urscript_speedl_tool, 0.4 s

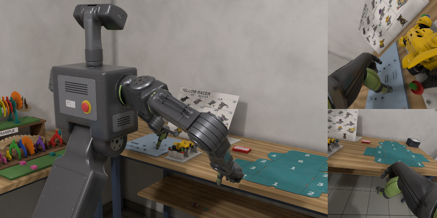R 234 618 1376, -19 86 48, 80 -15 58, 17, tips 15 24 124, 15 70 125, 7 44 74, -10 40 66, -21 39 60. L -14 619 1864, -17 89 42, -43 32 -85, 55, tips 15 1 124, 15 -94 126, 7 -44 74, -10 -41 66, -21 -39 60. Base. Camera 664, 0 23 97, 100 0 0

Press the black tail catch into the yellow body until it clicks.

speedl(in_tool([0.000, 0.000, 0.000, 0.00, 0.00, 0.00]), a=5) # right
rq_move(209) # right
set_thumb([0.000, 0.000, 0.000]) # right
set_index([0.000, 0.000, 0.000]) # right
set_middle([0.000, 0.000, 0.000]) # right
set_ring([0.000, 0.000, 0.000]) # right
set_little([0.000, 0.000, 0.000]) # right
speedl(in_tool([0.005, 0.022, -0.102, -0.10, 0.12, -0.49]), a=5) # left
rq_move(184) # left
set_thumb([0.000, -0.038, 0.001]) # left
set_index([0.000, 0.030, 0.000]) # left
set_middle([0.000, 0.000, 0.000]) # left
set_ring([0.000, 0.000, 0.000]) # left
set_little([0.000, 0.000, 0.000]) # left
set_base([0.000, 0.000, 0.000])
